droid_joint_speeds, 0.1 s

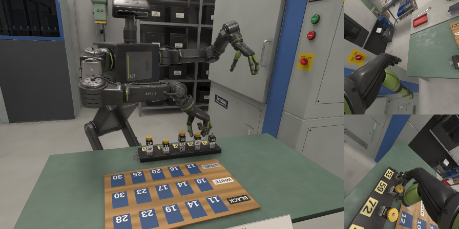R joints 75 30 -83 95 73 -53 6, 502 -3 96, 1 0 -100, 50 87 1, 35, tips 15 21 124, 24 71 125, 6 72 125, -10 40 66, -21 39 59. L joints 93 65 -62 103 76 -90 35, 501 330 336, 0 0 -100, -100 0 0, 96, tips 15 12 123, 21 -106 124, 4 -106 125, -13 -107 122, -28 -104 102. Torso joints 352. Base. Camera 994 -674 480, -65 68 -34, 71 70 3

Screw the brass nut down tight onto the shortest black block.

[0.02, -0.04, 0.00, 0.01, -0.08, -0.04, 0.17, 0.63, 0.000, 0.000, 0.000, 0.000, 0.000, 0.000, 0.000, 0.000, 0.000, 0.000, 0.000, 0.000, 0.000, 0.000, 0.000, 0.00, 0.00, 0.00, 0.00, 0.00, 0.00, 0.00, 0.00, 0.000, 0.000, 0.000, 0.000, 0.000, 0.000, 0.000, 0.000, 0.000, 0.000, 0.000, 0.000, 0.000, 0.000, 0.000, 0.000, 0.000, 0.000, 0.00]
